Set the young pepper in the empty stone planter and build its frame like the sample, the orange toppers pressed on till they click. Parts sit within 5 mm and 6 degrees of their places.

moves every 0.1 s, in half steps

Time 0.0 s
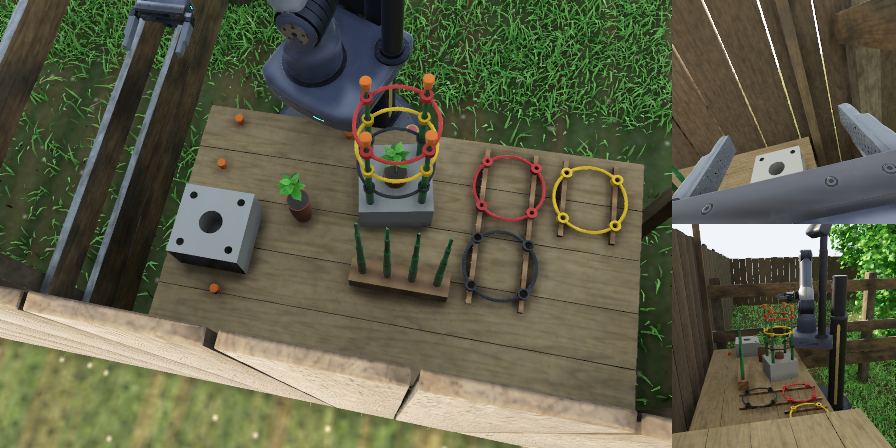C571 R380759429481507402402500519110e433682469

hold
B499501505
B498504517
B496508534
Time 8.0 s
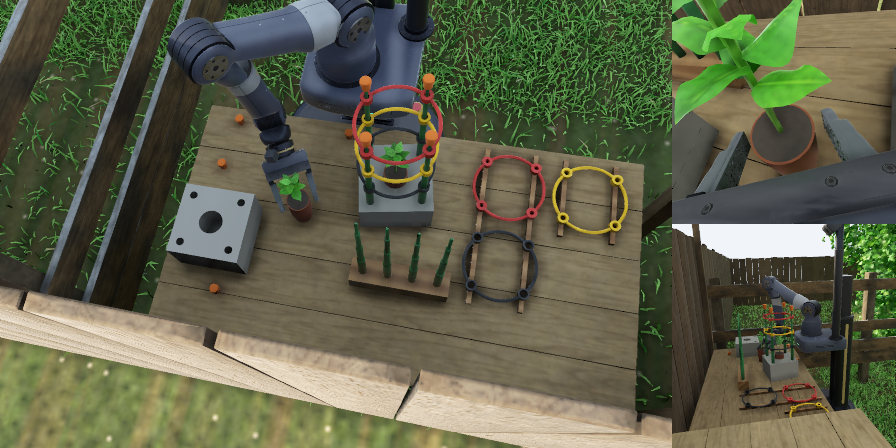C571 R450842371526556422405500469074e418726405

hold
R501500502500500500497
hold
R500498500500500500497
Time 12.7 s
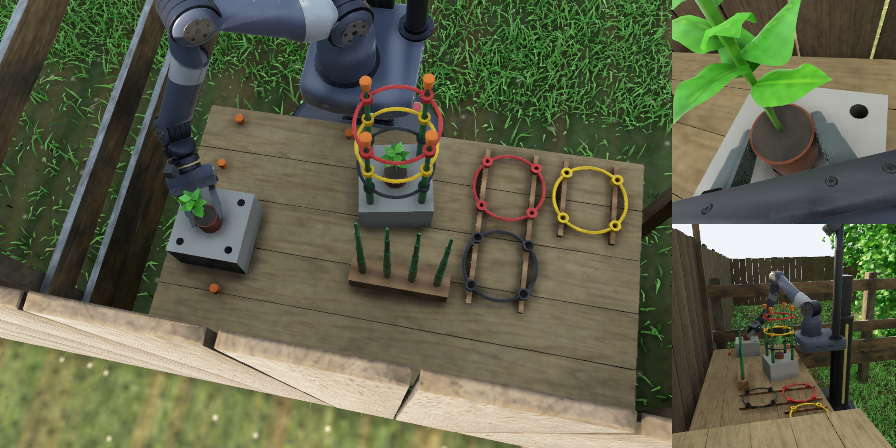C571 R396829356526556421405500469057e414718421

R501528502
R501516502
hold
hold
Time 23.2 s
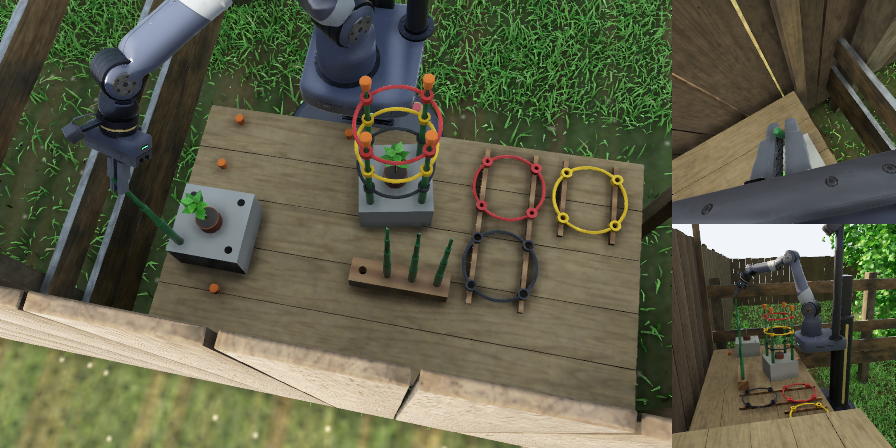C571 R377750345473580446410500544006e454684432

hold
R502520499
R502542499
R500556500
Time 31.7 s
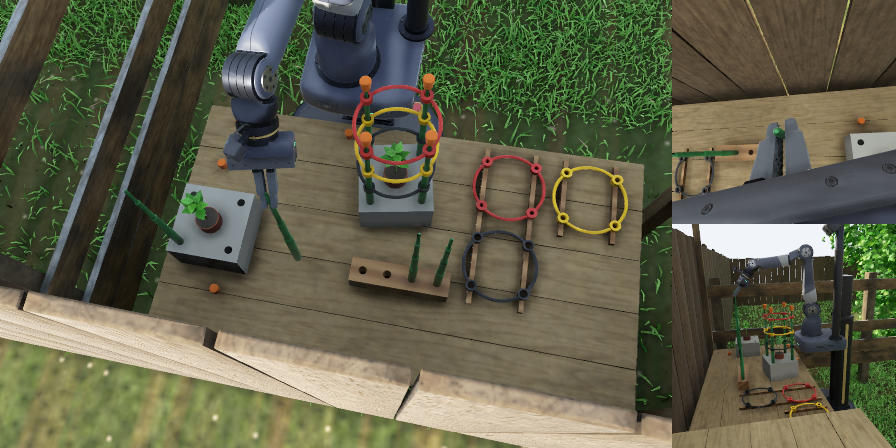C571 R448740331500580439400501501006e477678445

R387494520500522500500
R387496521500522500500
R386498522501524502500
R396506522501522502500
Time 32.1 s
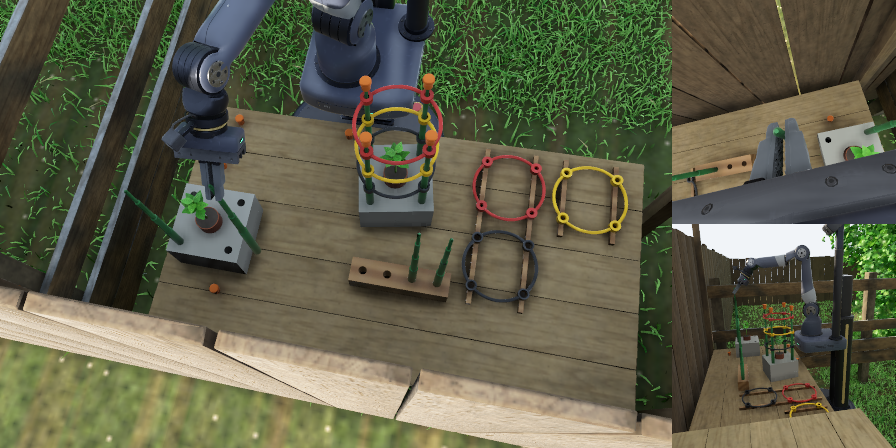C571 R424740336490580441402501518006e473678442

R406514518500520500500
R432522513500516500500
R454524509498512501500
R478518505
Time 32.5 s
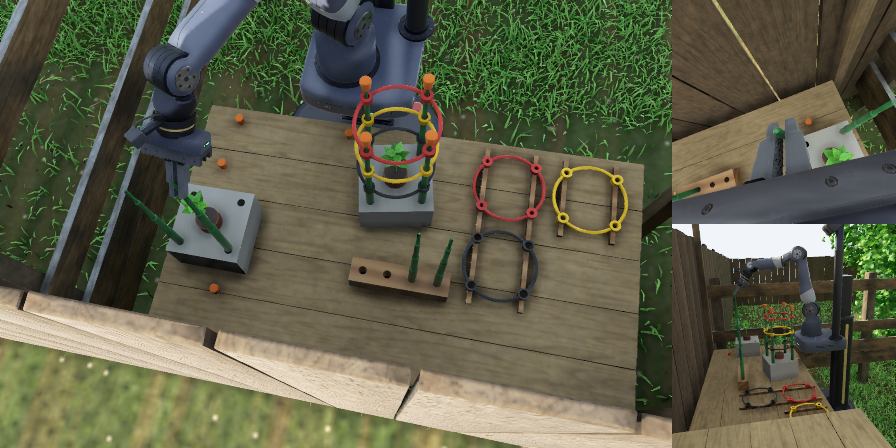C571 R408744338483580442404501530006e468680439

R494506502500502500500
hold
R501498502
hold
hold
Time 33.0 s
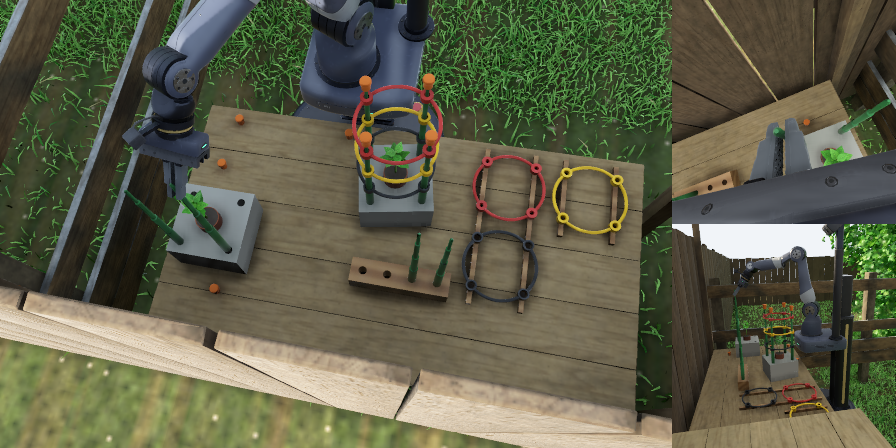C571 R407745339482580442405501530006e468680439

hold
R503498501
hold
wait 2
R498504501
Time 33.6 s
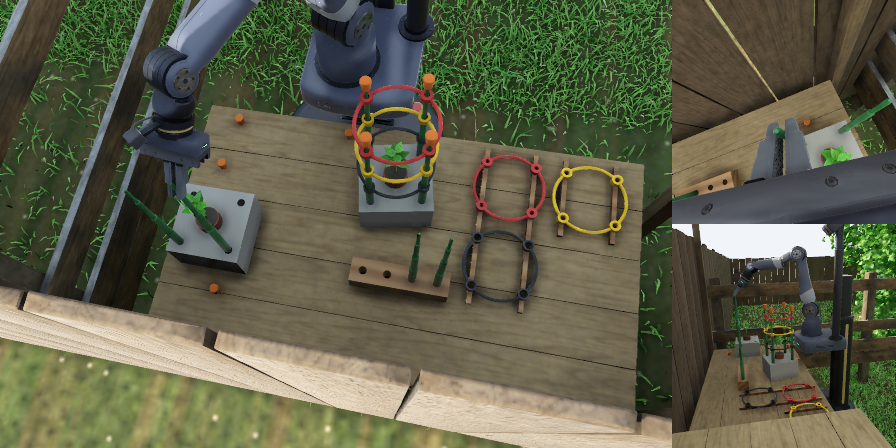C571 R407745339482580442405501530006e468680439

R497510499
R498516501
R501522502
R501534502
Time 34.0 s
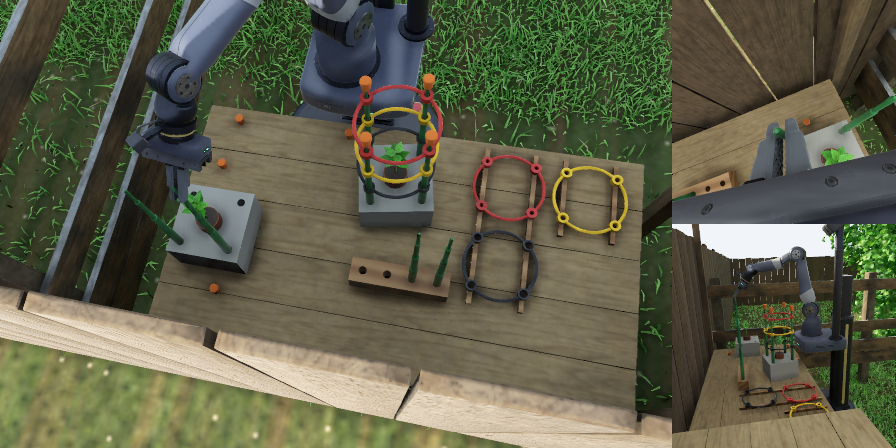C571 R407749339482580442405501531006e468680438

R500548500
R500558500
R499558503
R501550502
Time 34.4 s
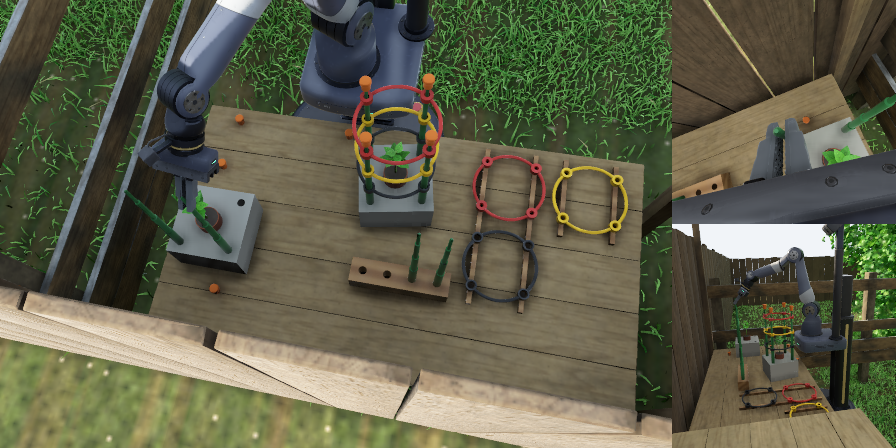C571 R407762339482579442405501531006e465681435

R501536502
R501518502
hold
hold
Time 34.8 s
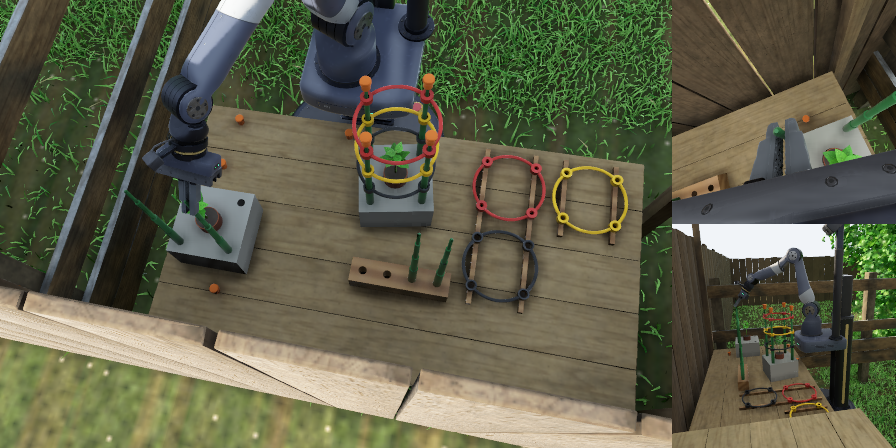C571 R407765339482579442405501531006e464681434

R500500500500500500540
hold
hold
hold
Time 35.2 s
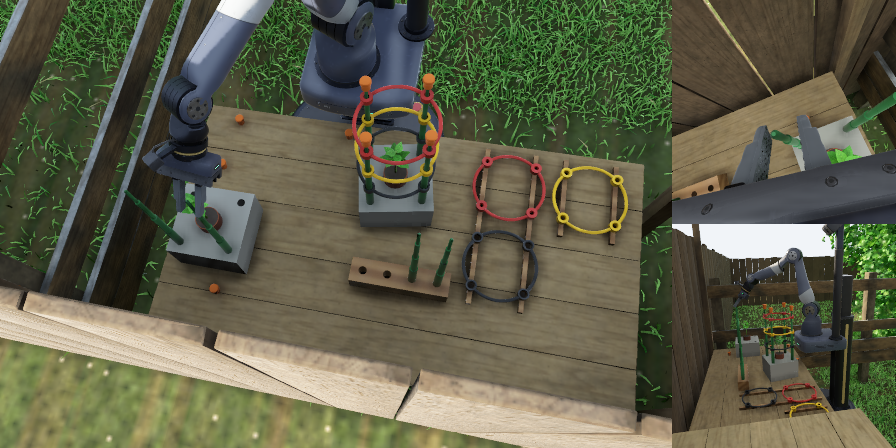C571 R407765338482579442405501531029e464682434

hold
hold
hold
hold
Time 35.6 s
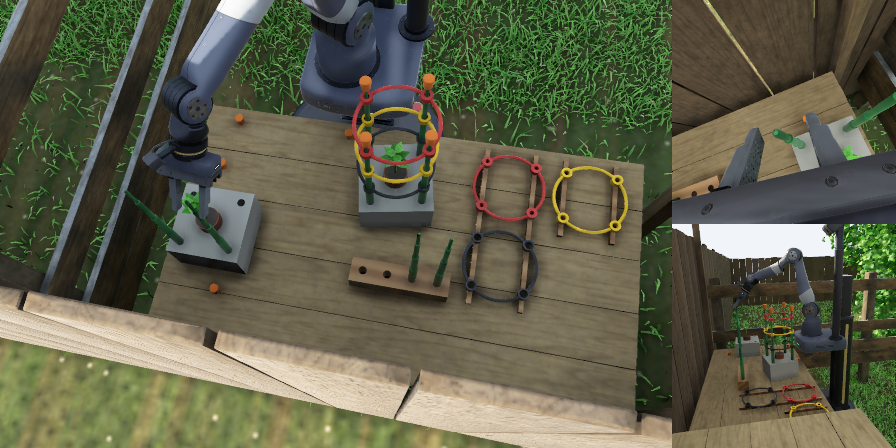C571 R407765338482579442405501531046e464682434

R504488509
R510470524
R532460534503496501500
R565464536504490500500
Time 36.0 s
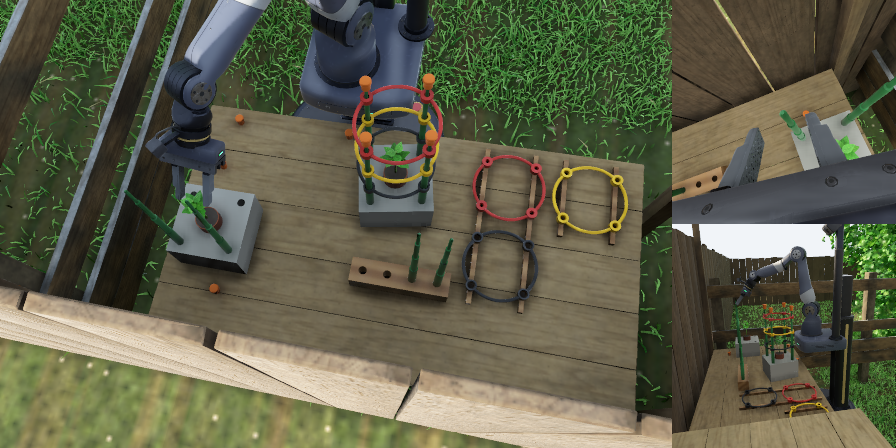C571 R412759343483580443404500528046e468680438

R593472524504484498500
R603484509502480499500
R609490495502476499500
R611496486501474497500
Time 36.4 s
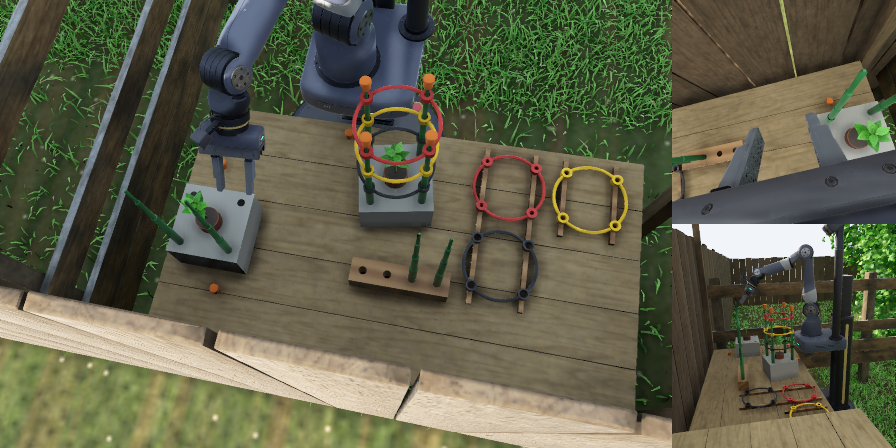C571 R435756345492581442401500513046e477678448

R611498481500474496500
R609500480500474496500
R611500479499474498500
R608502478499474498500
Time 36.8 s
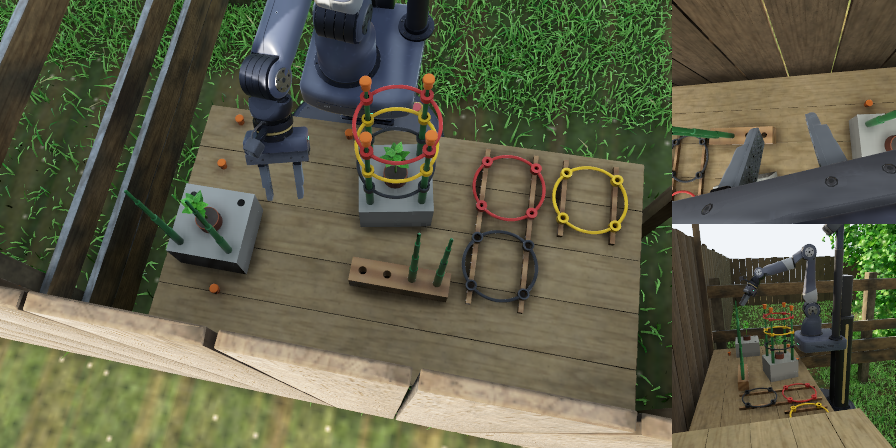C571 R459756341504581442400501494046e480677450

R608502478498474496500
R610504478498474496500
R608506478499474498500
R608506478499474498500
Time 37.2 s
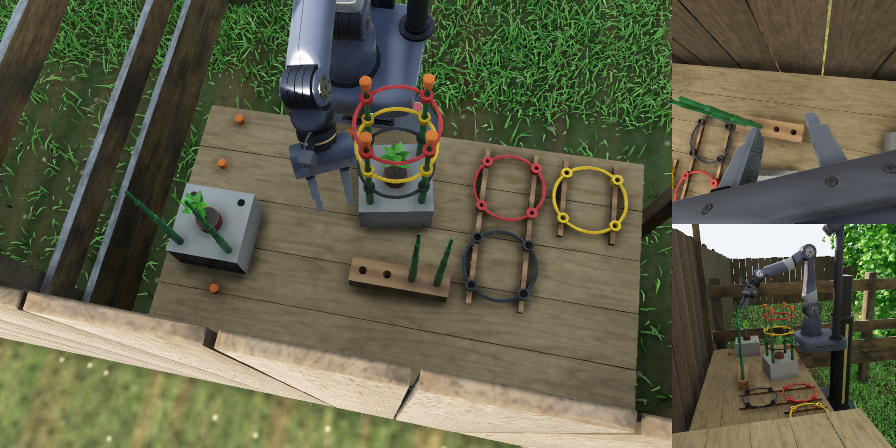C571 R482757336516581443403502475046e480677449

R611506479499474498500
R606510479497476499500
R601514477497476499500
R590518477498476501500
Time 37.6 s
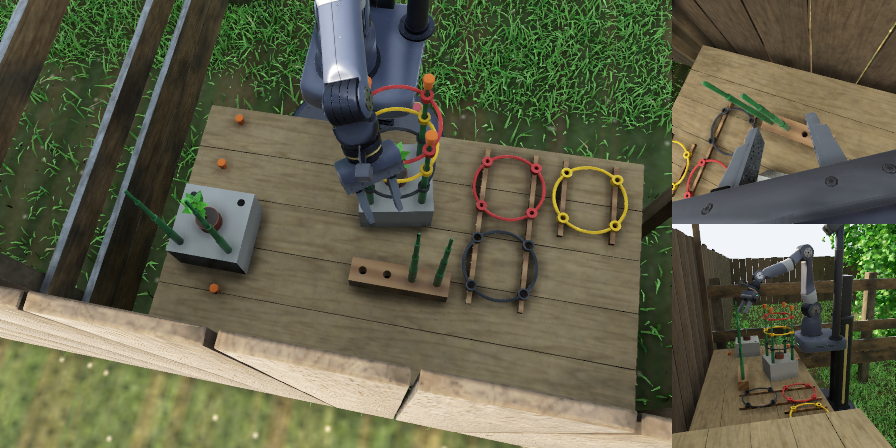C571 R505760332526580446409502458046e482678442

R575522477496480502500
R554522479496486502500
R531516487498492501500
R512508493
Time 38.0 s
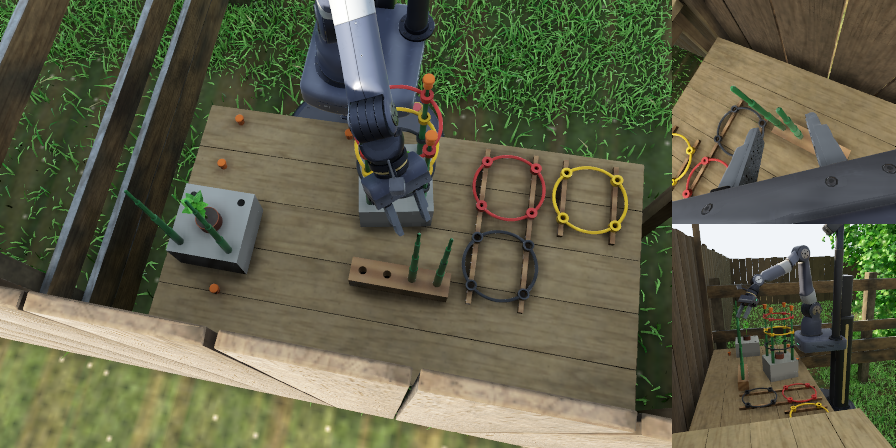C571 R516764328530580448413499450046e485680435

hold
hold
hold
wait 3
R496498502
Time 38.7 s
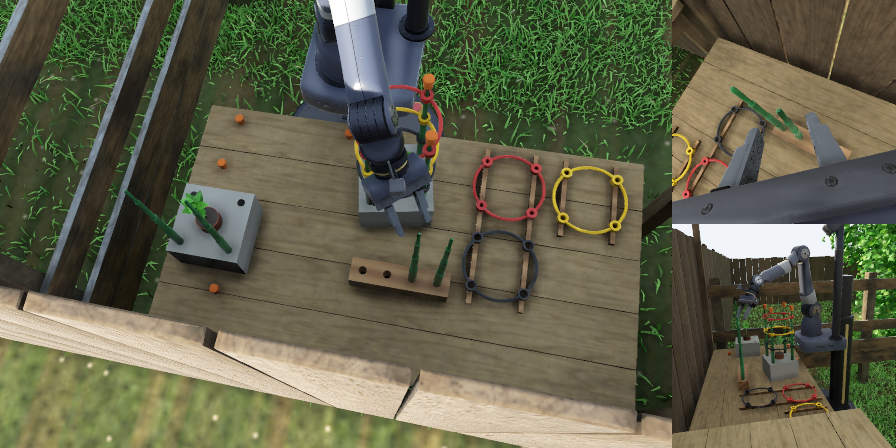C571 R515764328530580448413500450046e485680434

hold
hold
R499500503
R500504500
R508520488
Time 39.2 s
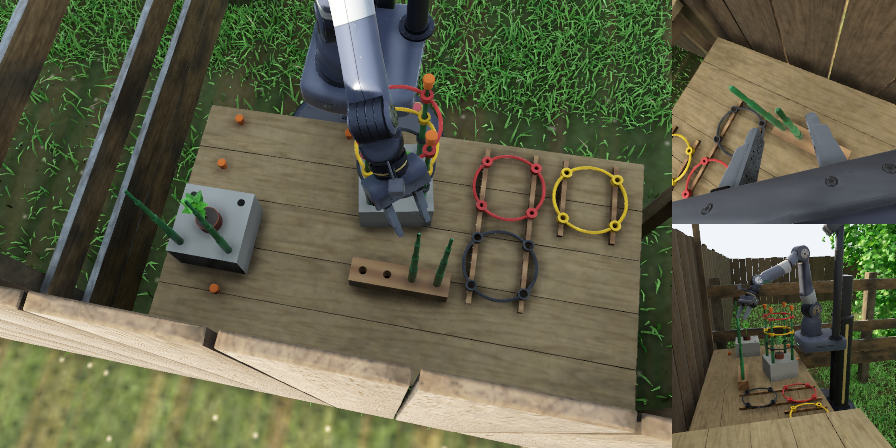C571 R515765328530580447413500450046e485680434

R516538476
R517542473499498498500
R513534479
R507518491500500500500
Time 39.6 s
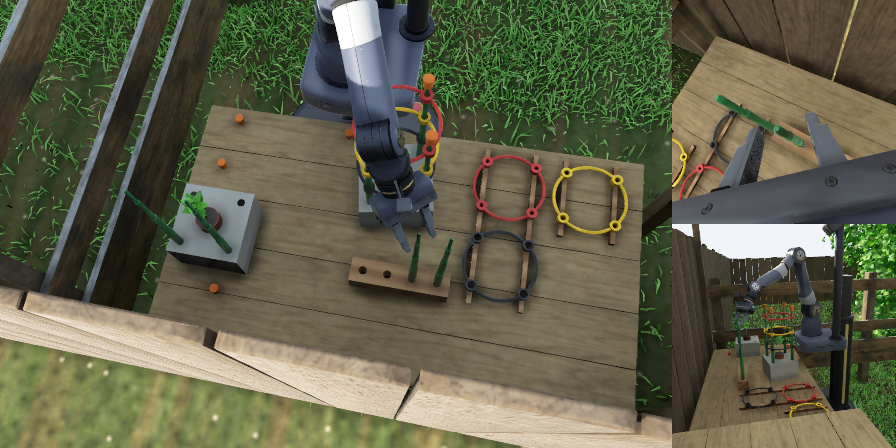C571 R519773323531580448414500450046e487682426

hold
R498498501
hold
R498498501500500500460
R499498503500500500460
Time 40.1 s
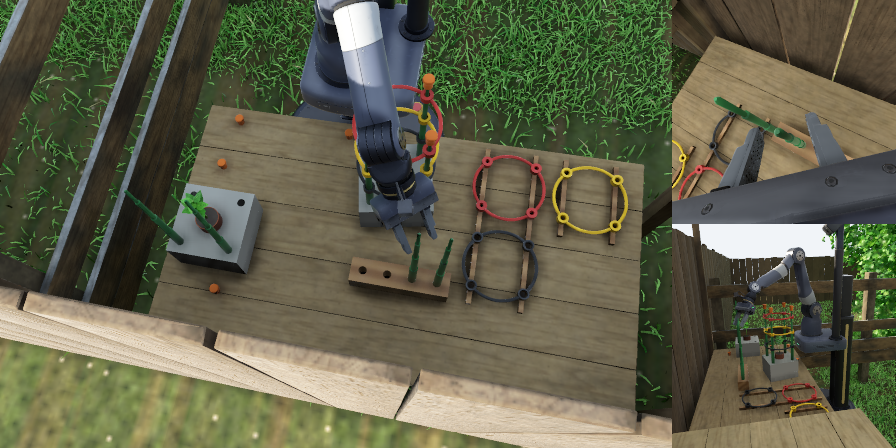C571 R519773322530580448413500450046e487683425

R499498503500500500460
R498498501500500500462
R498498501
hold
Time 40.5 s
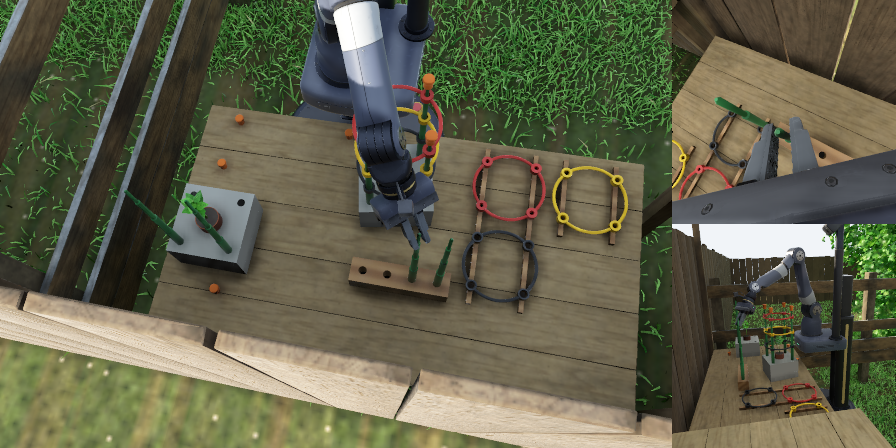C571 R519773322530580448413500450011e487683425

hold
hold
R498496501
R498472501
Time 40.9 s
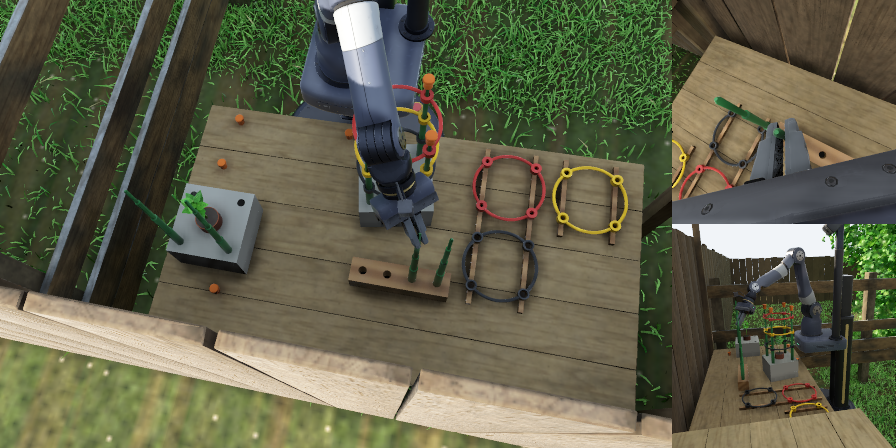C571 R519773322530580448414500450006e487683425

R499446503
R499424503
R495412504
R473414513499506498500
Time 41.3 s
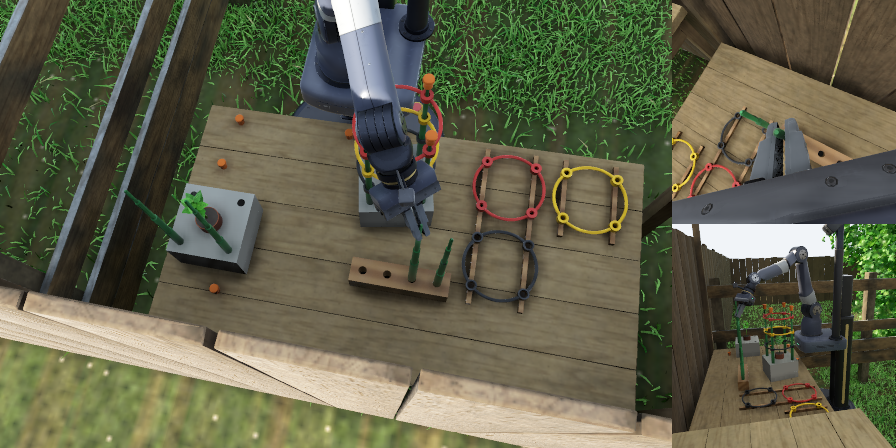C571 R519758323530580448414500450006e486681431

R445426525497514499500
R422446535497520499500
R407464541500522500500
R399476545500522500500
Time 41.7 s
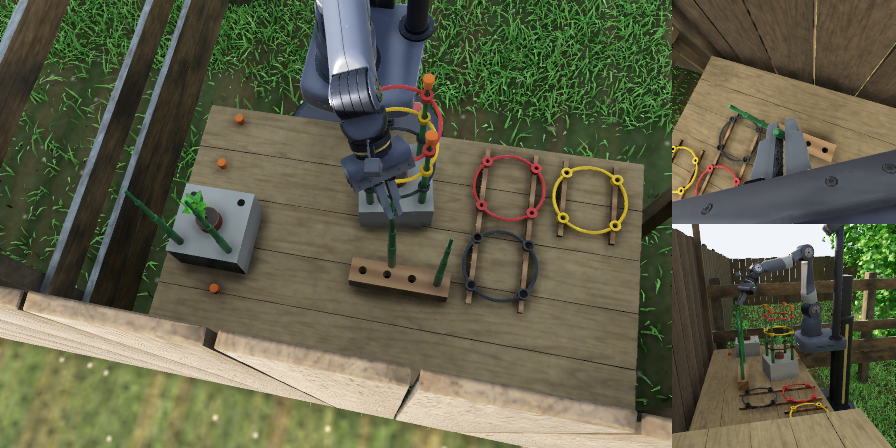C571 R503746329524579444408501461006e482678444

R400480546500522500500
R401484548501524502500
R399488549501524502500
R401490548500524500500
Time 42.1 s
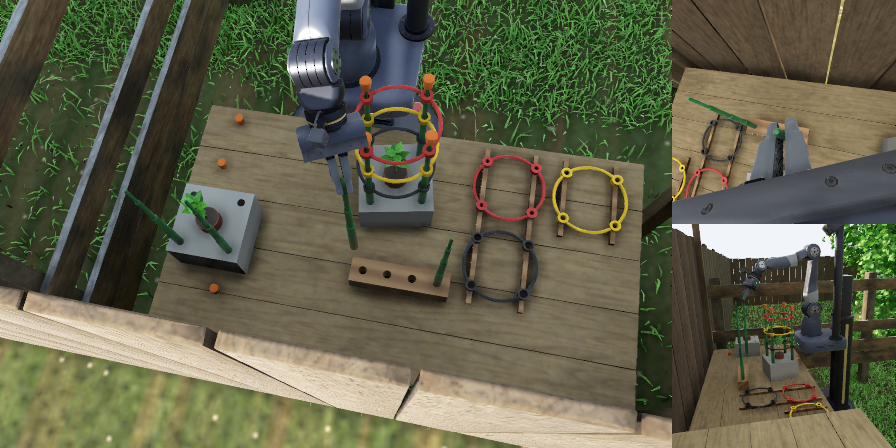C571 R482743339514579441403500477006e482677456

R400490551500526500500
R401490553500528500500
R401492553501528502500
R401492553501528502500
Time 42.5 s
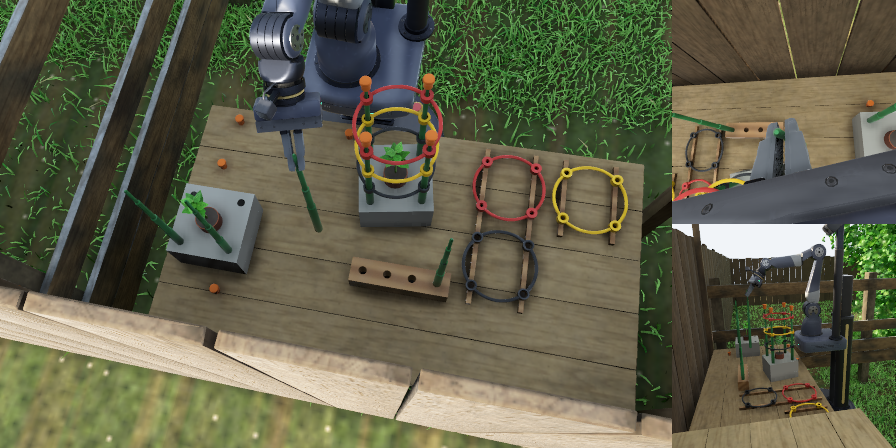C571 R460740350502579439400501497006e485678465

R400492555500530500500
R403492558500530500500
R401494559501530502500
R403494558501530502500
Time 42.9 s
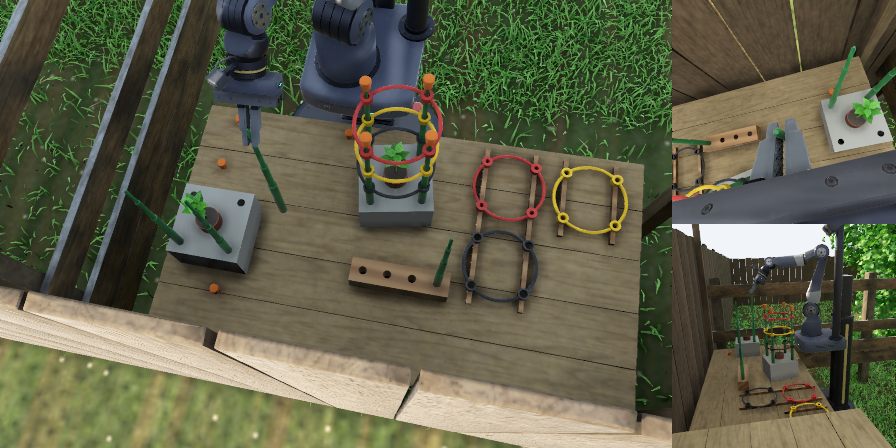C571 R439739362489579440402500519006e490678469

R402496556500530500500
R400496557500532500500
R401496555503530501500
R398498552503528501500
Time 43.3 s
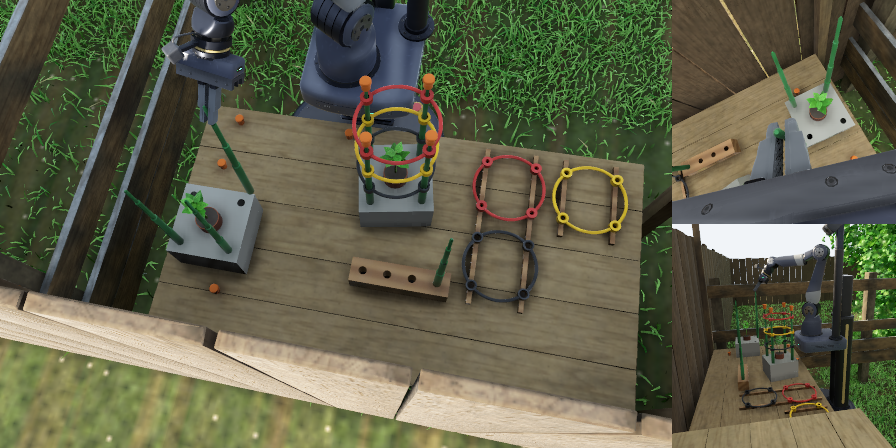C571 R421738373478579443407501537006e492678466

R394500547500528500500
R393504534500526500500
R394510516501524502500
R401518492501518502500
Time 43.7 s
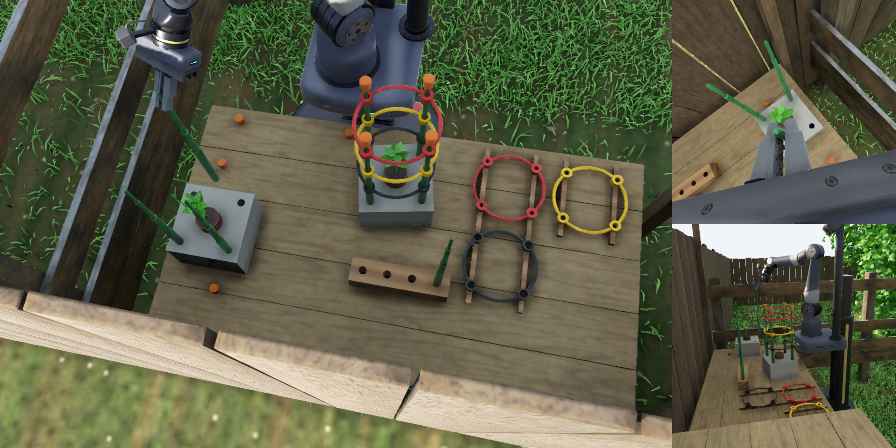C571 R396739382466580450418501557006e485677458

R419522473500512500500
R441526468
R463526474
R485516485499502503500
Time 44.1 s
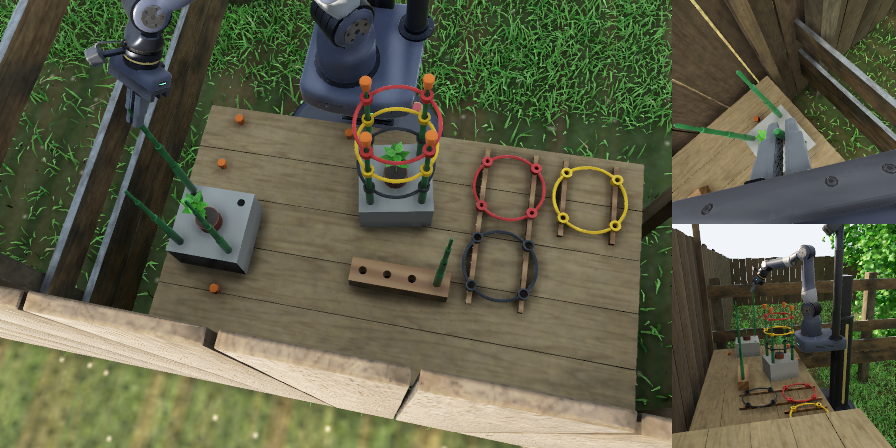C571 R382744376464580452421501561006e473678450

hold
hold
hold
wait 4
R502500499
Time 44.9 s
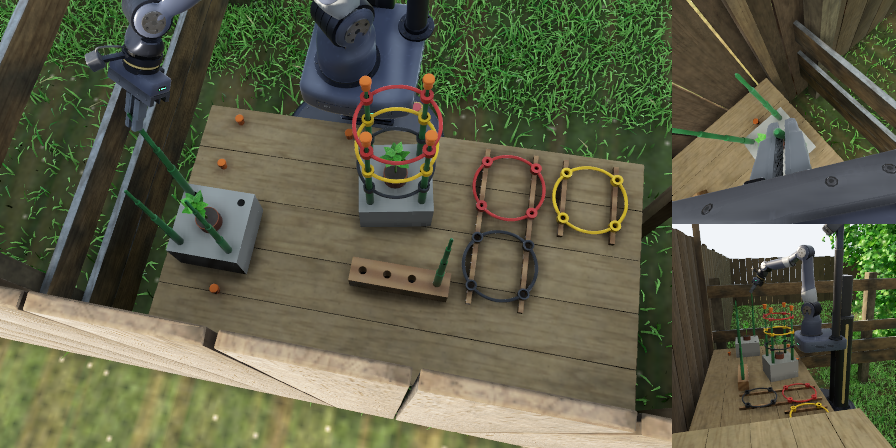C571 R382745375463579452421500562006e472678450

hold
hold
hold
R501504502
R503510501
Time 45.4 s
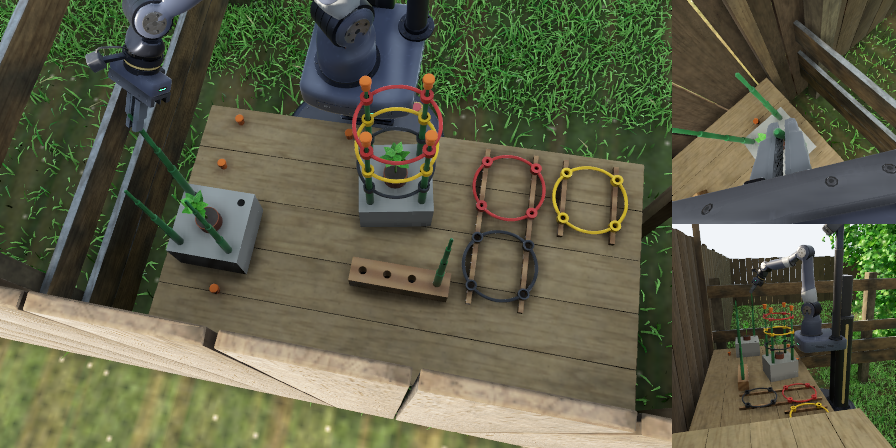C571 R382745375463579452421500562006e472678450

R503516501
R502520499
R500534500
R500548500
